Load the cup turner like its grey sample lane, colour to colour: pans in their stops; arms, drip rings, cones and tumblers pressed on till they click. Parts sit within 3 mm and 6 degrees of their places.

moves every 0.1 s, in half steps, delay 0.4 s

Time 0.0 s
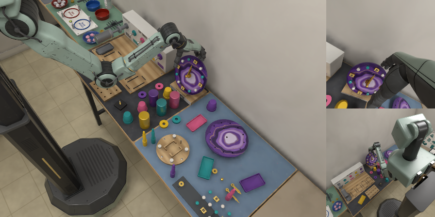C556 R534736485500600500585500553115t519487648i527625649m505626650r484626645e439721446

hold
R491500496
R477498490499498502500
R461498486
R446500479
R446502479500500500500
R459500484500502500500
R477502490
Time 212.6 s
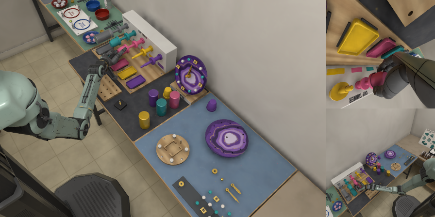C556 R443777545566485573456571555043t519524649i532586650m508586649r487552567e402768404

Ri499504500m500505500r500498507
Rt501500500m500499500r500499505
R498500499i500499500
R487500490i500499500r500500502
R471500478
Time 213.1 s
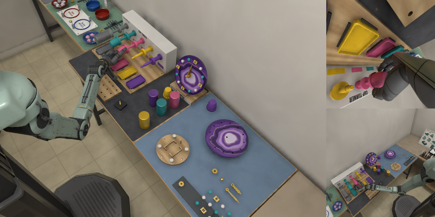C556 R443777544566485573456571555060t519517648i531595650m508596649r487549574e402768403

R449500462499500502500
R434500448
R440496447502502501500
R456494452500506503500
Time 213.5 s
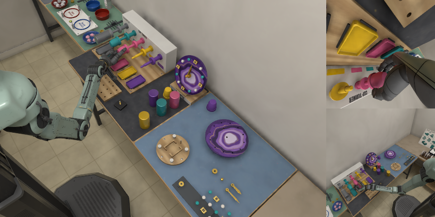C556 R441777543566485573456571555059t520517648i531595650m508596650r487548579e400770401

R487486458498512509500
R520476463500522517500
R555468464499532524500
R580460463500540530500
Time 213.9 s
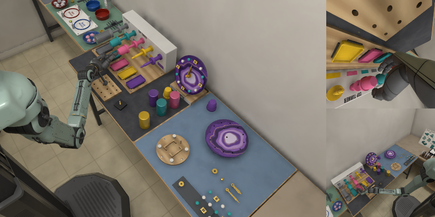C556 R428776532567486573455570555059t520517648i531595650m508596650r487548579e396773390

R596456462502544531500
R603458459503546532500
R602458457506548532500
R604458455508548533500
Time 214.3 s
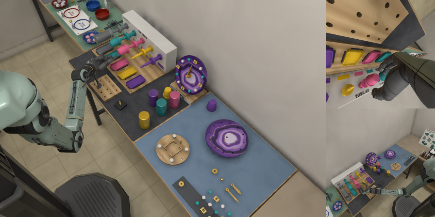C556 R435771523581498559456564563059t520517648i531595650m508596650r487548579e397773391

R604460451509548532500
R603460449512548531500
R602460447513548532500
R604460445514548531500
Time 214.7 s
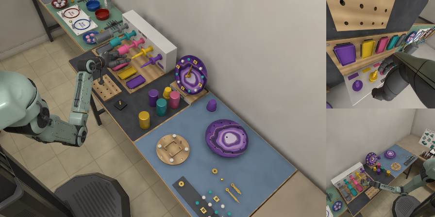C556 R455764514593515533464554576059t520517648i531595650m508596650r487548579e400771397

R602462444516548529500
R601464441518548529500
R603466442520548527500
R606466442521548526500
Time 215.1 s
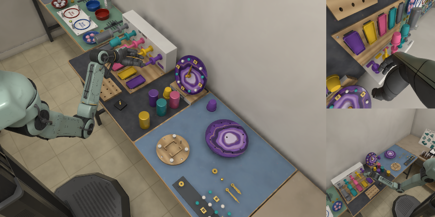C556 R480755499592540498485538591059t520517648i531595650m508596650r487548579e412764409

R606468442524548525500
R608472443525546524500
R611476445526546522500
R614482448528544523500
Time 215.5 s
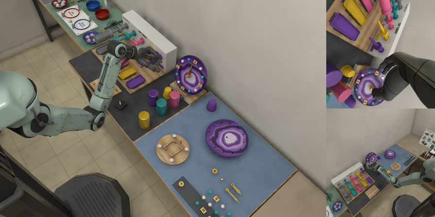C556 R502749485575561475513524596059t520517648i531595650m508596650r487548579e428757414

R616490452529544522500
R618500456530544520500
R617514460533540520500
R615530466534538521500
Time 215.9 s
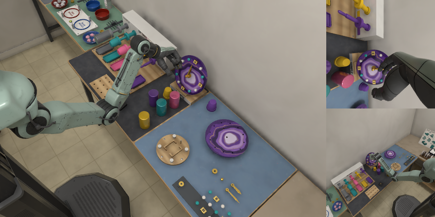C556 R526744472550579465544511589059t520517648i531595650m508596650r487548579e446746415

R605548476533536520500
R592562484531532518500
R574578491528528516500
R558592496526524512500
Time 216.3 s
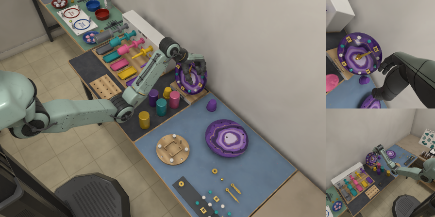C556 R551746463525593473570502571059t520517648i531595650m508596650r487548579e463735409

R540600500521518508500
R523602502515510506500
R510586503509504502500
R502562504
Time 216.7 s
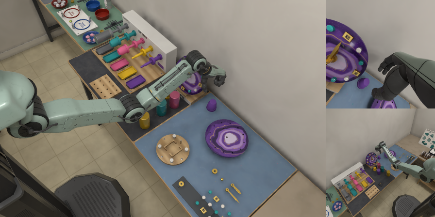C556 R569761460505599491585501552059t520517648i531595650m508596650r487548579e472728404

R496536505501500498500
hold
hold
hold
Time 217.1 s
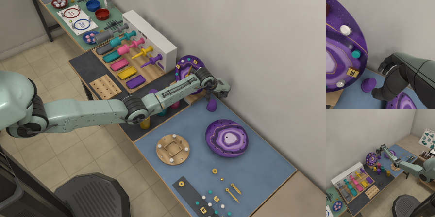C556 R574780460499600500589501545059t520517648i531595650m508596650r487548579e473727402

hold
R500516503
R499534504498500499500
R498548503
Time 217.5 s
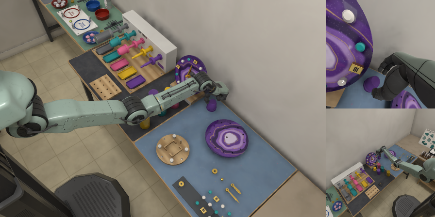C556 R573783460500600500589500545059t520517648i531595650m508596650r487548579e473728402

R499556502
R500548500
R501530498
R500514500
